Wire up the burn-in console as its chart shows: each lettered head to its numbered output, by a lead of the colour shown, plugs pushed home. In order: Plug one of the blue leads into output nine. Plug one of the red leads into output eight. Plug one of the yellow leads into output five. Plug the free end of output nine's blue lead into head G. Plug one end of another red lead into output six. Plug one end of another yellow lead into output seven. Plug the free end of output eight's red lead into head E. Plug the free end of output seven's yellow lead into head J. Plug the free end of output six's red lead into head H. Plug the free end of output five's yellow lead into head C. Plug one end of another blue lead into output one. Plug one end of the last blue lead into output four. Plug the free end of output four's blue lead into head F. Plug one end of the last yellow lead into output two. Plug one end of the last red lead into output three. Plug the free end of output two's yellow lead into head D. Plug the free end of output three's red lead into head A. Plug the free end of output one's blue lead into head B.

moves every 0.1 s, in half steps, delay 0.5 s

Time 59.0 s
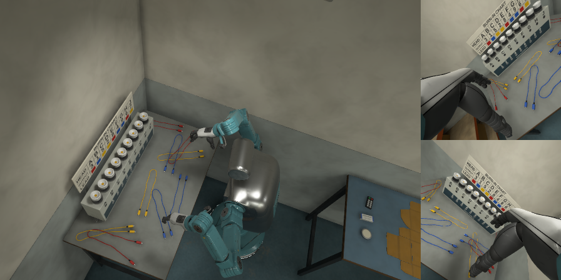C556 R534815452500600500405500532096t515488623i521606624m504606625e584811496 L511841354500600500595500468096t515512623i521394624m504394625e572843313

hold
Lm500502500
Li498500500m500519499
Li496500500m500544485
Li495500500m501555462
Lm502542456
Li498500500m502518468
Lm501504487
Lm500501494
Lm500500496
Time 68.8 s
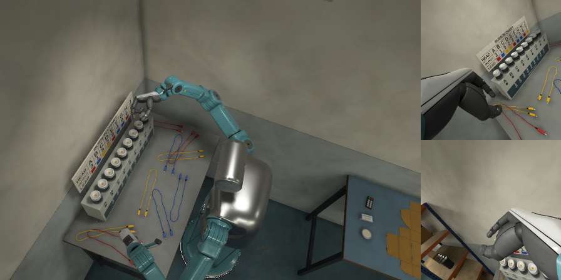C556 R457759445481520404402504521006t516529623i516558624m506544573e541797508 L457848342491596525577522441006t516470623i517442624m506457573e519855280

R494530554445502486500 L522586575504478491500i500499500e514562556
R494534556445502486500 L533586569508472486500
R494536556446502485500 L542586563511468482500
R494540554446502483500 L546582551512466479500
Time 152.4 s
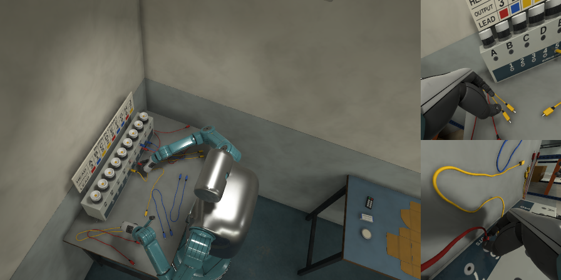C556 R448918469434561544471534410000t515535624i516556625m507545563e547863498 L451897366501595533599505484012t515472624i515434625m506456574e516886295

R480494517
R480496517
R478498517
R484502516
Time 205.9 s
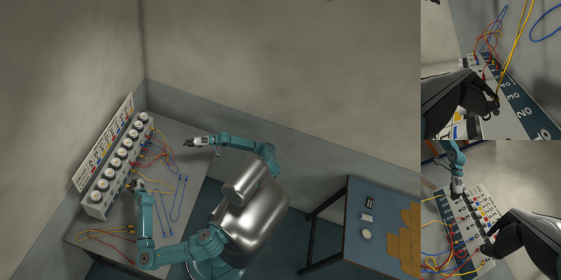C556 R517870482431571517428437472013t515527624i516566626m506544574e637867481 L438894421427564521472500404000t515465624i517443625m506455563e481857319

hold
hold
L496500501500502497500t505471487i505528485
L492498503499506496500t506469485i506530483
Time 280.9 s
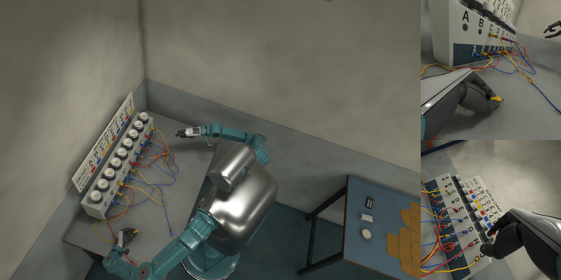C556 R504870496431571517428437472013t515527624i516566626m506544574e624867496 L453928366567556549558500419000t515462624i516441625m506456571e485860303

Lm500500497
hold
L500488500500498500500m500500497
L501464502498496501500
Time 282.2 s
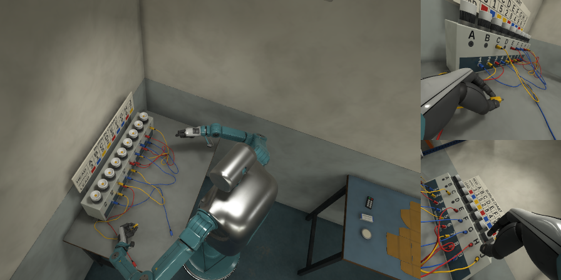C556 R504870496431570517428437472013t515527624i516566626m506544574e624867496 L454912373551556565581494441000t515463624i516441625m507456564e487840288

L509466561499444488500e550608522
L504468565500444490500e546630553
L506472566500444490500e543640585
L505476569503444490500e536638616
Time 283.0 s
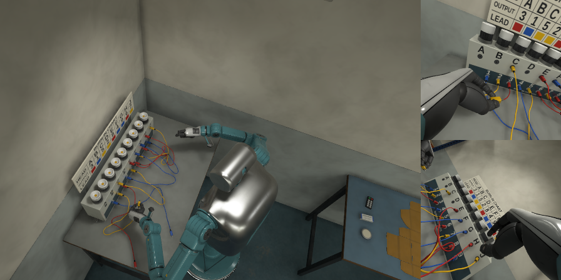C556 R504869496431571517428437472013t515527624i516566626m506544574e624867496 L457897399498555584596478516000t515463624i516441625m507456564e504867294

L489492574507444492500e520528664
L483496573507444492500e516506655
L478502573510444493500e513488644
L470510566508448494500t505474488i505525488m500499499e497474624
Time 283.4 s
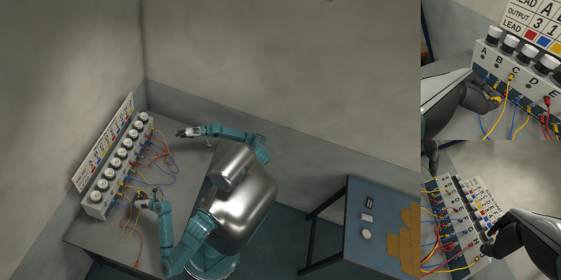C556 R504870496431571517428437472013t515527624i516566626m506544574e624867496 L455892416466553577577470556000t515463624i516441625m507456564e510888326

L462516555509452495500e472462598
L456516539508462497500e457462566
L459514522503478498500e461470538
L469510512502492499500e476482518
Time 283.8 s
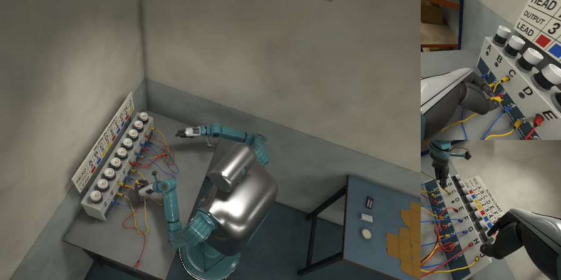C556 R504869496431571517428437472013t515527624i516566626m506544574e624867496 L451891429443552563552463577000t515463624i516441625m507456564e513891358

L479504506
L491502502500500500500
hold
L500500500
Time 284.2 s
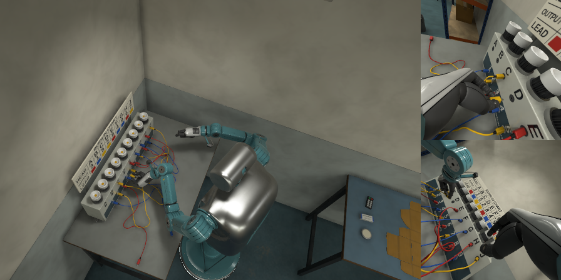C556 R504870496431571517428437472013t515527624i516566626m506544574e624867496 L441895437428551547528458587000t515462624i516441625m507455563e506884374

hold
hold
hold
hold
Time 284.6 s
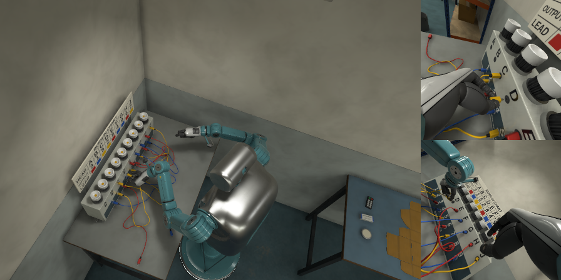C556 R504870496431571517428437472013t515527624i516566626m506544574e624867496 L439895438428551547527458587000t515462624i516441625m507455563e505883375

L498500501
L498498504500494497500t505470485i506530485
L496496508499488496500t505469484i506531484e486484521
L493498508e479484516
L490500503e481488505
L488500501e483490501
L488498504e483490501
L488498507e486490505
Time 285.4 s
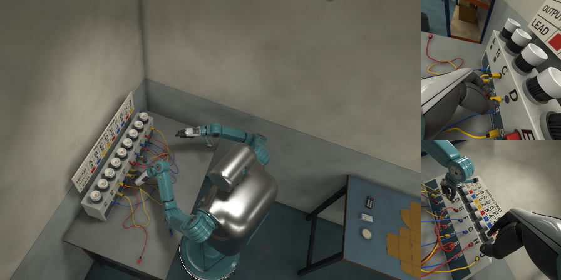C556 R504870496431571517428437472013t515527624i516566626m506544574e624867496 L439895438428552546525458587000t515462624i516441625m507455563e504881377

L486496511
L483494513
L481494515
L478496514
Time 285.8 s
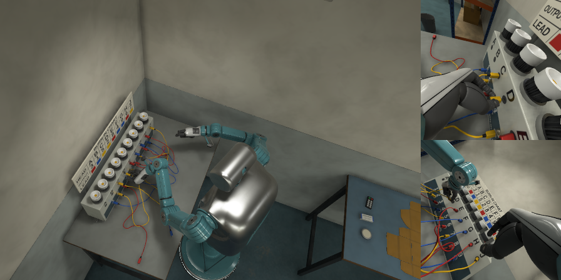C556 R504869496431570517428437471013t515527624i516566626m506544574e624867496 L437895439427552543522458588000t515462624i516441625m507455563e500879377

L480500513t507472486e484488505
L484500512e484490502
L486502511t506472486
hold
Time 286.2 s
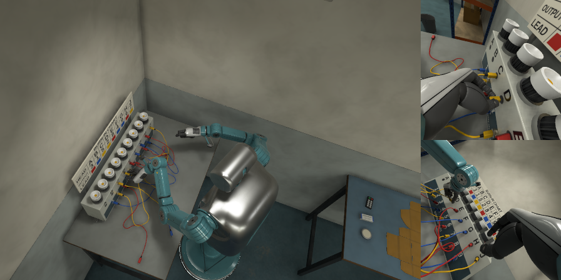C556 R505869496431570517428437471013t515527624i516566626m506544574e624867496 L435894440427553543521458588000t514460623i516439625m507455563e499877379

hold
L492500506500500500500t503485494i502518493
L498500501t501500500i500501500
L498502501t500501500i500499500
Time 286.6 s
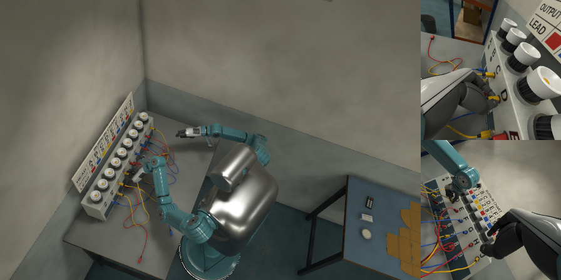C556 R505869496431570517428437471013t515527624i516566626m506544574e624867496 L434894441427553542521459589000t513459623i516439625m507455563e497876379

L498502501t501502500i501499500
Lt501502500i501499500
L500500500t500502500i500499500
Lt501509501i500495500m500501504
L503498498i499495499m500502507
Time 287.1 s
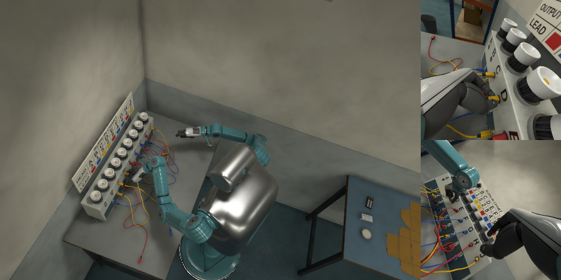C556 R504870496431571517428437472013t515527624i516566626m506544574e624867496 L434894441427553542521458589000t512460623i515437626m507455563e497876379

L518486491t502508501i500498499m500502507
L539472482497502500500i500502500m500500507e519516488
L560468469489512499500e530528477
L570470456479524496500m500500502e539538465
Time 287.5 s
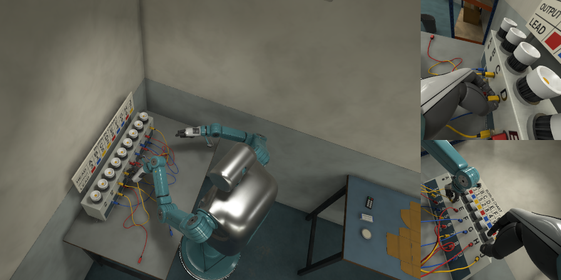C556 R504870496431571517428437472013t515527624i516566626m506544574e624867496 L434894441427553542521458588005t513464623i516434626m507455563e497876379

L563480444474534492500m499500502e527538449
L548488435472540486500e526534445
L531498428469542483500e530532444
L520504424468542482500e535528448
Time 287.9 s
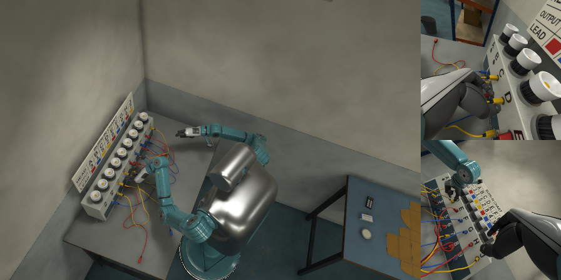C556 R504870496431571517428437472013t515527624i516566626m506544574e624867496 L444889436430556544526463589012t515472624i516433626m507456573e501880376

L510508421468542482500e532524453
L504512424467542480500e531518461
L500514424467540480500e529514472
L501514426467540480500e531510484
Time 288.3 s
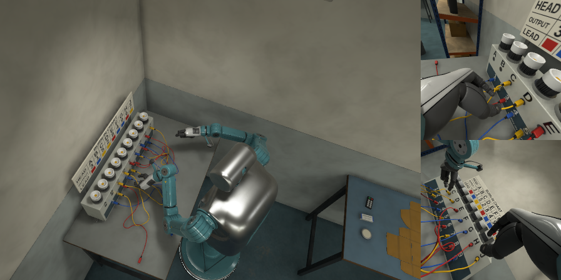C556 R504870496431571517428437472013t515527624i516566626m506544574e624867496 L453887424447569549546475585012t515472624i516434626m506457574e507887365

L501516426464540480500e531510494
L502518428463538481500e528506501
L502518430461538482500e527504502
L505520431459538483500e522504499
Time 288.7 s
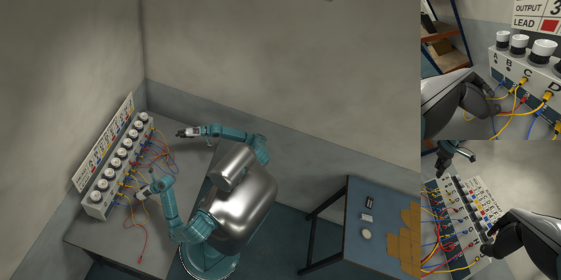C556 R504870496431570517428437472013t515527624i516566626m506544574e624867496 L455890406475587542569486571012t515472624i516434626m506457574e514891357

L506520432459538486500e518504491
L509522433457536487500e513506477
L512520433456536489500e509506463
L514522433457536490500e506506445
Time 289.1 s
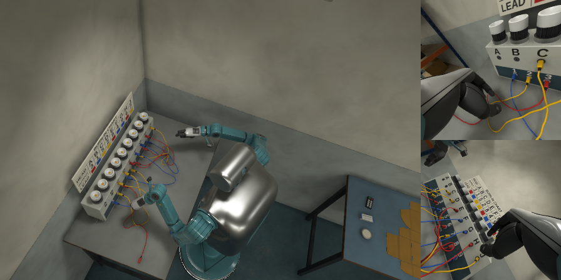C556 R504869496431570517428437472013t515527624i516566626m506544574e624867496 L456894392495597524583491554012t515472624i516434626m506457574e520893356

L516524435457536493500
L517526437455534494500
L518526435455534497500
L520526437456534499500
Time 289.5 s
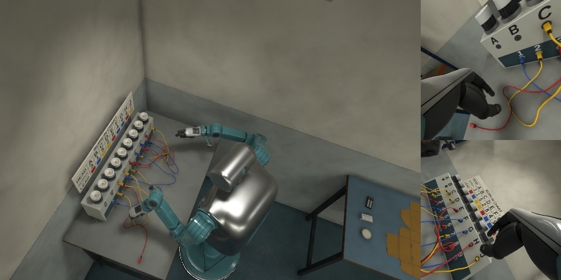C556 R504870496431571517428437472013t515527624i516566626m506544574e624867496 L459899375507599490596496529012t515472624i516434626m506457574e523894351

L522528437456534501500e543488421
L522530437455532504500e566486434
L522532440458532505500e570480436
L520530444462528506500e553470429
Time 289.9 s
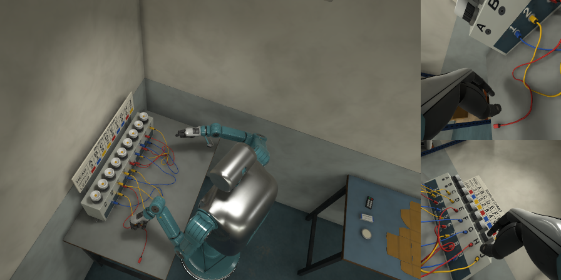C556 R504870496431571517428437472013t515527624i516566626m506544574e624867496 L462903362505592461600498508012t515472624i516434626m506457574e525894335

L514526456472520506500
L510522470484512505500
L505516481
L503510490498502501500
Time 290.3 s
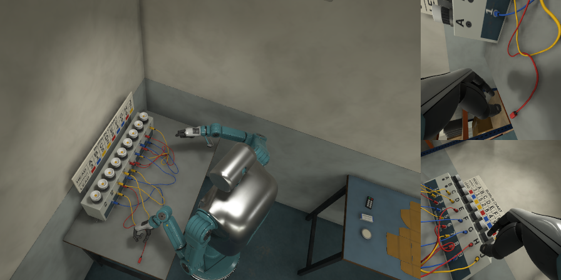C556 R504870496431570517428437472013t515527624i516566626m506544574e624867496 L466909348490575434599499485012t515472624i516434626m506457574e537891320

hold
hold
hold
L497520487
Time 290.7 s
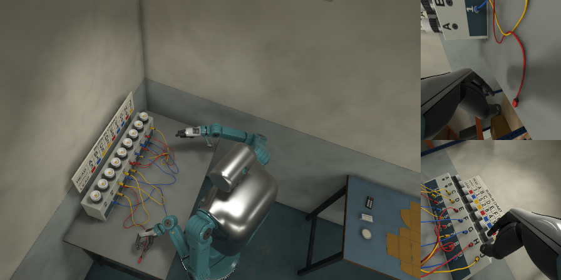C556 R504870496431571517428437472013t515527624i516566626m506544574e624867496 L468913340481564426597500475012t515472624i516434626m506457574e542886310

L494540476
L492552470
L492554470t500499501i499503500
L493548475t501496501i500505500
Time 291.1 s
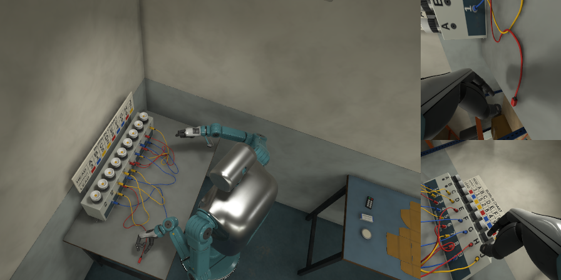C556 R504870496431571517428437472013t515527624i516566626m506544574e624867496 L468914340480564426597500474012t515472624i516434626m506457574e542886309

L494534482i500506500
L498518491t500494500i500506500
Lt500494500i501506500
Lt500494500i501506500
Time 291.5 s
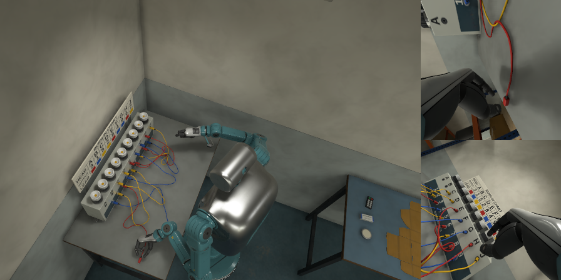C556 R504870496431571517428437472013t515527624i516566626m506544574e624867496 L467924333481564426597500474011t515472624i515435626m506457574e544884306

L500500500t500498499i500503499
Lt501488495i502513495m500500499
Lt502478491i504522490m501500497
Lt503471487i505527486
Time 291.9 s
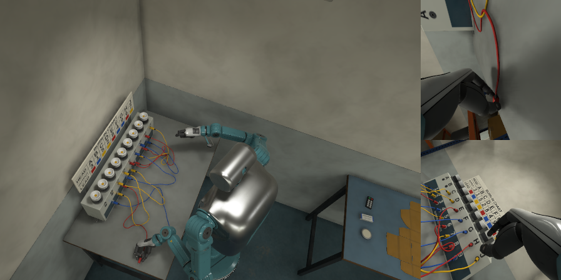C556 R504870496431571517428437472013t515527624i516566626m506544574e624867496 L466928332480564426597500474003t515466625i516441626m506456574e544883305

L498488501500502500500m500500497
L497466502500504500500t504472488m500500497
L496446511499514498500m500500497e484488477
L490436523498528494500m500500497
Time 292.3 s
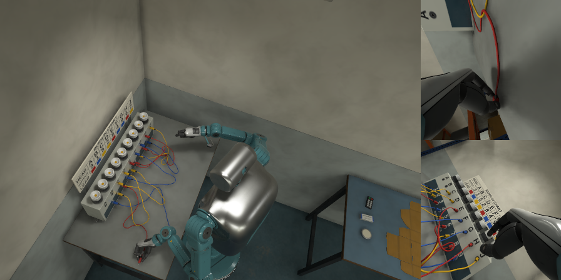C556 R504870496431571517428437472013t515527624i516566626m506544574e624867496 L466928332480564426597500474000t515465624i516443625m506456572e544883305

L481438537495540491500
L473448551495548491500i504526487m500500497
L471456560495550491500
L469460562493550490500
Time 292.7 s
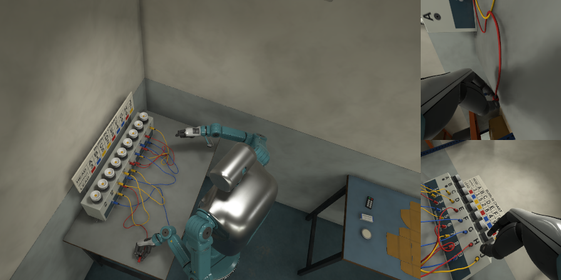C556 R504870496431571517428437472013t515527624i516566626m506544574e624867496 L465920333476564427594499467000t514465624i517443625m506456569e543882303

L468464563491550492500m500500497
L468466563492550493500
L468466563492550493500e417468488
L468466563492550493500
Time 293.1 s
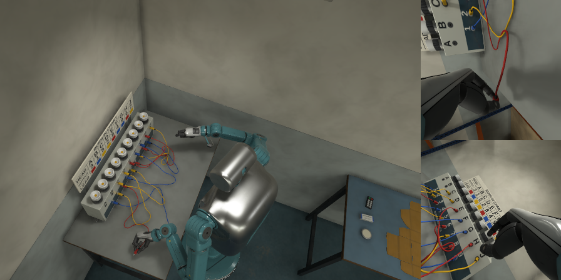C556 R504869496431570517428437472013t515527624i516566626m506544574e624867496 L460910343459564435581492441000t514465624i517443625m506456566e533878296

L465468562492550493500
L463468564491550495500t506472488m500499499
L462468562490550497500
L462472562490550497500
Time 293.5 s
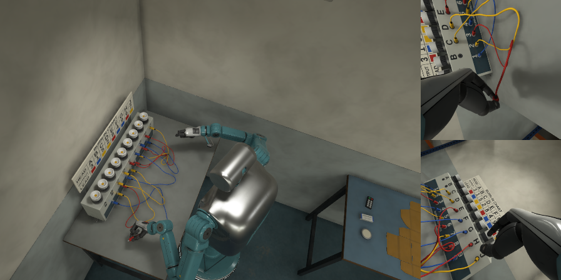C556 R504869496431571517428437472013t515527624i516566626m506544574e624867496 L453903357441563449554484417000t514465624i516444625m507456563e517873294

L458476560490550497500
L452482559492550499500
L447494553492548499500
L442506542493546500500
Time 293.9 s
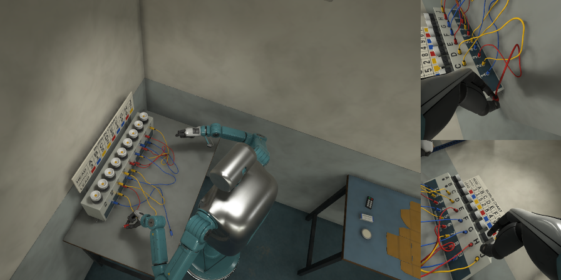C556 R504870496431571517428437472013t515527624i516566626m506544574e624867496 L444895372427562471516475405001t515465624i516444625m507455562e500865294

L443512531494534502500
L452512519498518501500
L467508513500508500500
L482504506
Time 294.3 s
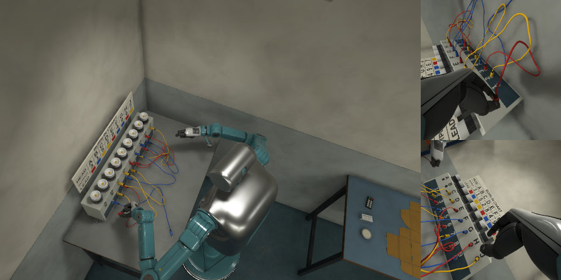C556 R504870496431571517428437472013t515527624i516566626m506544574e624867496 L433893385421561494483468407001t515465624i516444625m507455562e487857298

L492502503
hold
hold
hold
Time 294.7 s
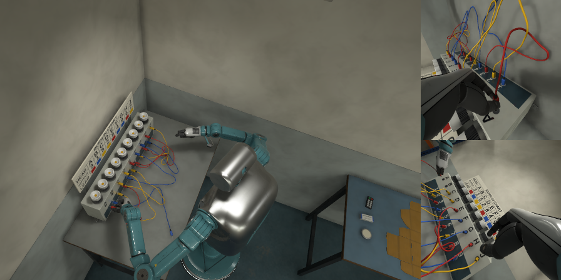C556 R504870496431571517428437472013t515527624i516566626m506544574e624867496 L424894389420561502471466411001t516465624i516444625m507455562e482855302

L496502501t506467484i506530484
L491504502501498502500
L488502504t505466483i506531483
L488500504
L488500504
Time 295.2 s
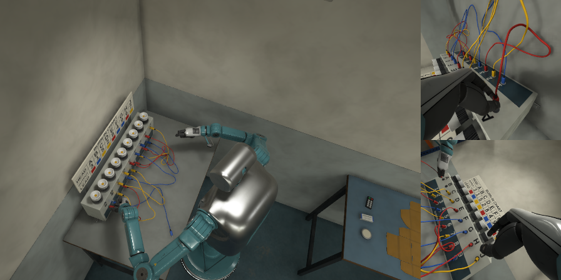C556 R504870496431571517428437472013t515527624i516566626m506544574e624867496 L424895389420561503471466411001t516465624i516444625m507455562e482856303

L488500504
L487498503
L483496501
L479496499
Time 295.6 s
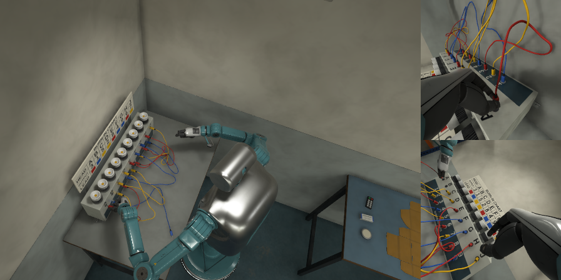C556 R504870496431571517428437472013t515527624i516566626m506544574e624867496 L421895390420560502472466410000t516464624i516443625m507455562e482857304

L474496500
L473498498
L473500501500500503500
L477500500
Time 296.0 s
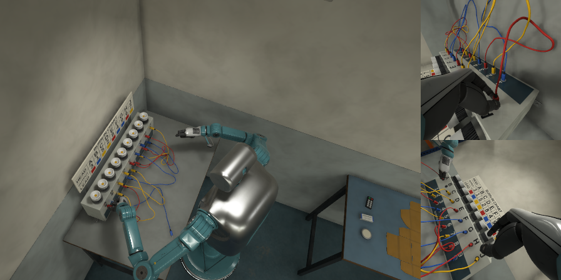C556 R504869496431570517428437472013t515527624i516566626m506544574e624867496 L420895391420560502472466410000t516464624i516443625m507455562e481857305

L479502499t502468484i506533482
hold
hold
L479502499
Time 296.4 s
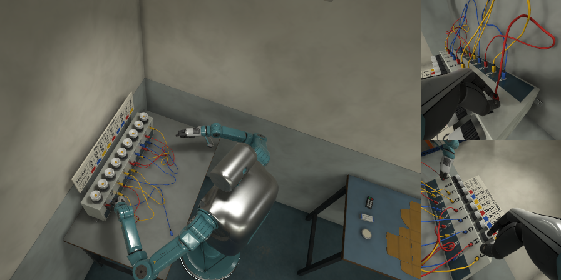C556 R505869496431570517428437472013t515527624i516566626m506544574e624867496 L418894391421561503471466410000t517464624i517443625m507455562e480856306

L483502498t501483494i503518493
L494502499500500500500t501500500i500501500
L497502500t500501500i499499500
L499502498t499501500i499499500
L500502500t499501499i499499499
Lt500502499i500498499
Lt499507500i499493499m500501504
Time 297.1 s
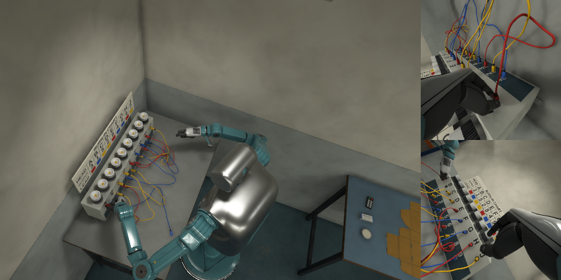C556 R505869496431570517428437472013t515527624i516566626m506544574e624867496 L418894391420560503471466411001t518464624i518442626m507455562e480856306

L500500500t498507501
L510490500t498505501i499496500m500501508
L527472499m500500504
L546452497498500491500
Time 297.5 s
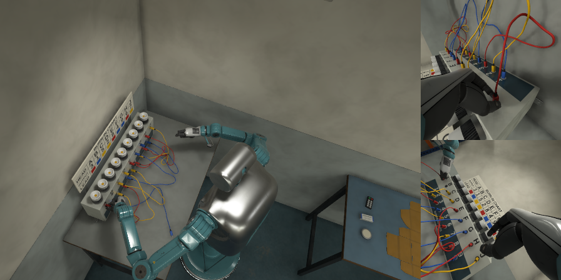C556 R504870496431571517428437472013t515527624i516566626m506544574e624867496 L418895391421561503471466411004t517467624i516440625m507455562e480856306

L562438495496504478500m500500502
L572442492493506465500
L578458490490508455500t500499500
L579480487488510449500m500500502
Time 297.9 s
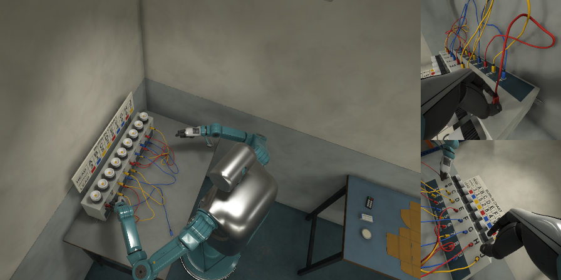C556 R504870496431571517428437472013t515527624i516566626m506544574e624867496 L421892391421561503471466410013t515473624i515433625m507457569e480855305

L577498486485512448500m500500502
L576512484483512448500m500500502
L575520485479514450500m499500502
L575526485477514450500
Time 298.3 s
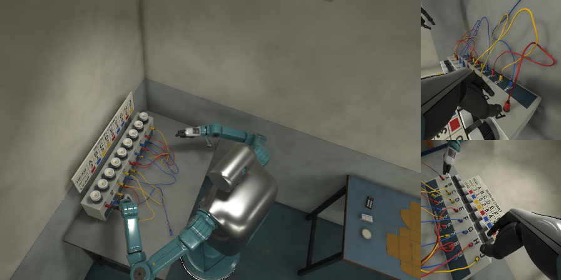C556 R504870496431570517428437472013t515527624i516566626m506544574e624867496 L434883390432574503463469413013t515473624i515433625m507457571e477848303

L572530485475514451500
L570534486473516452500
L569538488471518456500
L567542489468518459500
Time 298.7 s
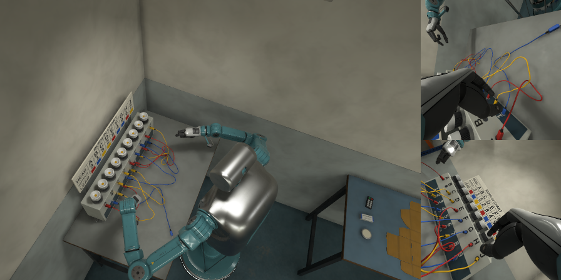C556 R504870496431571517428437472013t515527624i516566626m506544574e624867496 L451883386463593498446476419012t515473624i515433625m507457573e475848305

L567542489467518460500
L567544489465518461500e497528548
L566544487464518462500e493516546
L564546488462520464500e491512550
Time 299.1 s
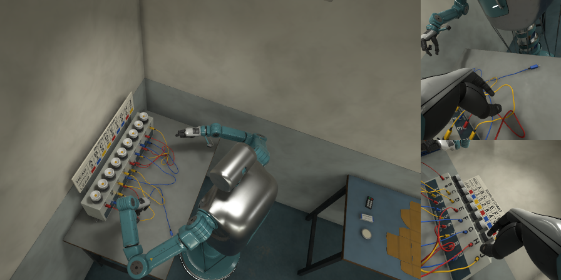C556 R504870496431571517428437472013t515527624i516566626m506544574e624867496 L467890383495598482430484430012t515473624i515433625m506457574e474853313

L564548488462520466500e493514556
L561548488461520469500e497516558
L559546488464520472500e501518560
L549542488471518479500e502514552
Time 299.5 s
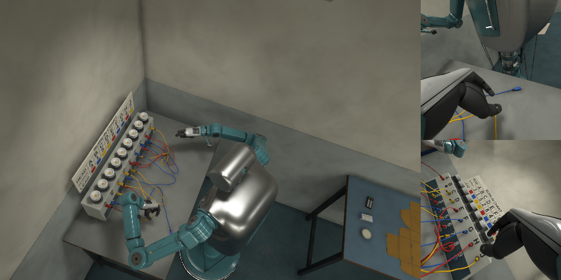C556 R504870496431571517428437472013t515527624i516566626m506544574e624867496 L484900379520587455417491445012t515473624i515433625m506457574e473859323

L535534490480512487500e500506536
L522524493491506495500e497500520
L511514494e496496505
L503506498500500500500e496494501
